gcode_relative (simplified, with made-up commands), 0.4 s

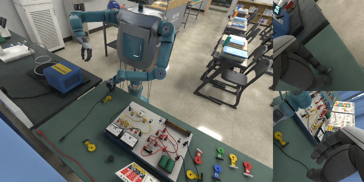R 488 -151 302, 34 -3 -94, 9 100 0, 19, tips 15 30 124, 23 64 125, 7 64 125. L 383 -22 15, 1 -2 -100, -11 99 -2, 1, tips 15 -35 124, 16 -58 126, 6 -44 71. Base. Camera 1007 557 793, -64 -35 -68, -54 84 8

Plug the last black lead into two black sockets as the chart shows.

T1 G91 G1 X10.2 Y38.4 Z-27.1 A3.6 B10.3 C-0.6 S25.3
T2 G91 G1 X3.2 Y-0.2 Z18.5 A0.1 B-1.6 C-0.5 S0.6
T2 M100 (middle) 0.0 -0.1 -2.5
